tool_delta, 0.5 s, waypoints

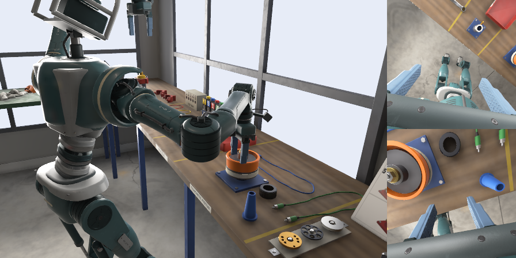R 151 406 846, 0 100 1, 31 1 -95, 58. L -231 38 1302, 0 100 0, 76 0 -65, 110. Base. Camera 568, 0 35 94, 100 0 0

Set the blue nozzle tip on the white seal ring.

R506603522499500519500 L500500500500500500500 B500500500
